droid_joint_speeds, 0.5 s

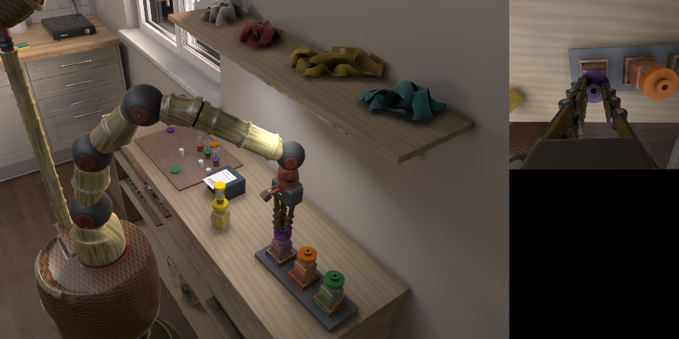R joints 39 13 24 79 0 65 -39, 504 -385 165, 0 0 -100, -1 -100 0, 23. Torso joints 130. Base. Camera -174 -1080 1112, 50 63 -60, 79 -61 2

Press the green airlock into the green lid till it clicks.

[0.00, 0.00, 0.00, 0.00, 0.00, 0.00, 0.00, 0.70, 0.000, 0.000, 0.000, 0.000]
